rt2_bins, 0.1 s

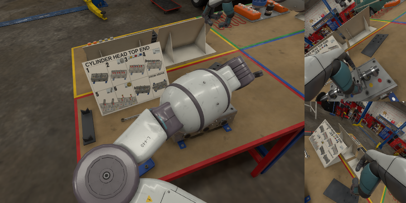R 797 -257 364, -1 0 -100, 98 20 -1, 13, tips 24 35 134, 26 82 135, 9 55 92. L 619 -54 177, 0 -2 -100, -95 30 -1, 44, tips 21 -14 153, 21 -103 155, 9 -55 78. Base. Camera 309 426 752, 58 -35 -73, -60 -80 -9

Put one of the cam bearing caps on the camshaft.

0 128 128 128 128 128 128 226 128 128 128 128 128 128 128 128 128 128 128 126 128 128 128 193 128 128 128 128 128 128 128 128 128 128 128 128
